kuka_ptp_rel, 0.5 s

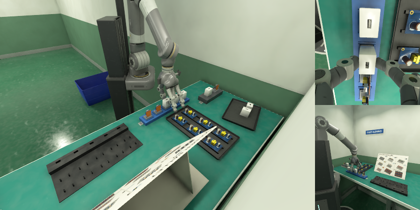R joints 49 -3 -9 135 -15 53 -21, 243 -297 80, 2 -3 -100, 63 -77 4, 23, tips 0 -25 175, 30 99 175, 0 22 177, -30 99 175. Torso joints 620. Base. Camera 191 -987 564, 0 80 -61, 100 0 0

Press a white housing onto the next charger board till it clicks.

PTP_REL {A1 -0.03, A2 1.49, A3 -0.16, A4 0.61, A5 1.03, A6 -2.42, A7 0.35}
GRIP(8.0)
